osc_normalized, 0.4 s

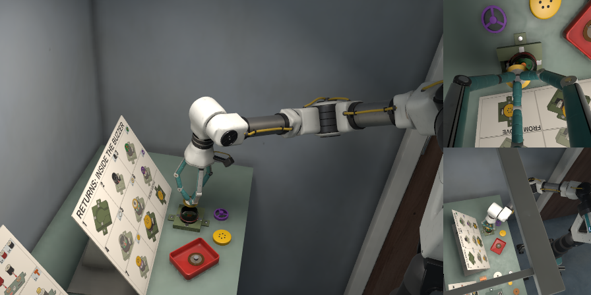R 619 -174 880, 11 0 -99, 47 88 5, 8, tips 0 -10 199, 10 6 199, -8 5 199. Base. Camera 307 753 1749, 20 -80 -57, -95 -30 8

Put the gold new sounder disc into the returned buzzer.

[0.000, 0.022, -0.098, -0.006, 0.071, 0.012, 1.00, 0.000, 0.000, 0.000, 0.000, 0.000, 0.000, 0.007, 0.006, -0.006, 0.000, 0.000, 0.000]
